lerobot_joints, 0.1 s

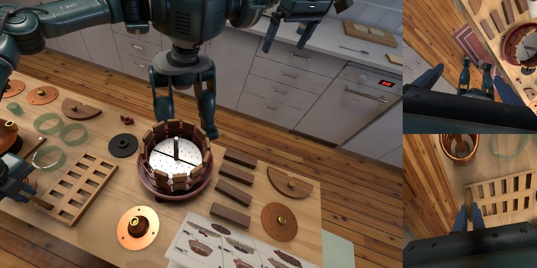R joints 96 60 -118 48 -72 75 -64, 497 -583 121, -1 -1 -100, -75 66 0, 11. L joints 134 40 -103 104 -54 97 -117, 386 157 405, 0 0 -100, 0 -100 0, 110. Torso joints 420. Base. Camera 784 -262 653, -53 28 -80, 33 94 11
{"right_j1.pos": 95.6, "right_j2.pos": 59.7, "right_j3.pos": -118.3, "right_j4.pos": 47.9, "right_j5.pos": -72.2, "right_j6.pos": 75.0, "right_j7.pos": -63.6, "right_grip.pos": 10, "left_j1.pos": 133.6, "left_j2.pos": 39.9, "left_j3.pos": -103.5, "left_j4.pos": 104.1, "left_j5.pos": -54.4, "left_j6.pos": 97.1, "left_j7.pos": -117.5, "left_grip.pos": 100, "t1.pos": 419.7, "forward.pos": 0.0, "left.pos": 0.0, "turn_left.pos": 0.0}

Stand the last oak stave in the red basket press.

{"right_j1.pos": 102.0, "right_j2.pos": 61.1, "right_j3.pos": -119.4, "right_j4.pos": 52.2, "right_j5.pos": -74.1, "right_j6.pos": 79.1, "right_j7.pos": -58.2, "right_grip.pos": 0, "left_j1.pos": 133.6, "left_j2.pos": 40.0, "left_j3.pos": -103.5, "left_j4.pos": 104.2, "left_j5.pos": -54.5, "left_j6.pos": 97.0, "left_j7.pos": -117.4, "left_grip.pos": 100, "t1.pos": 421.0, "forward.pos": 0.0, "left.pos": 0.0, "turn_left.pos": 0.0}
